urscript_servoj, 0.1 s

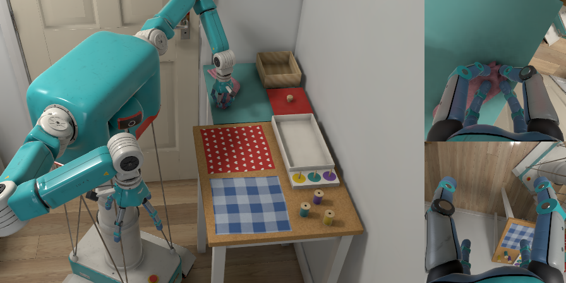R joints 68 89 -38 115 110 -108 -43, 363 -385 330, 0 0 -100, 0 100 0, 126, tips 0 -73 123, 72 0 123, 0 72 123, -72 0 123. L joints 30 108 -74 126 -102 44 -53, 229 502 22, -1 0 -100, 6 -100 0, 22, tips 0 18 123, 18 0 123, 0 -18 124, -18 0 123. Torso joints 453. Base. Camera 838 -1020 1282, -29 68 -67, 91 41 3
servoj([1.1819, 1.5593, -0.6556, 1.9993, 1.9181, -1.8880, -0.7541]) # right
rq_move(0) # right
set_thumb([0.000, -0.073, 0.123]) # right
set_index([0.072, 0.000, 0.123]) # right
set_middle([0.000, 0.072, 0.123]) # right
set_ring([-0.072, 0.000, 0.123]) # right
servoj([0.5187, 1.8890, -1.2897, 2.2028, -1.7884, 0.7596, -0.9242]) # left
rq_move(210) # left
set_thumb([0.000, 0.018, 0.123]) # left
set_index([0.018, 0.000, 0.123]) # left
set_middle([0.000, -0.018, 0.124]) # left
set_ring([-0.018, 0.000, 0.123]) # left
set_torso([0.453])
set_base([0.000, 0.000, 0.0000])

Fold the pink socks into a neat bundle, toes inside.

servoj([0.5220, 1.9023, -1.2861, 2.2108, -1.7755, 0.7621, -0.9322]) # left
set_index([0.019, 0.000, 0.123]) # left
set_ring([-0.017, 0.000, 0.123]) # left
set_base([0.000, 0.000, 0.0001])
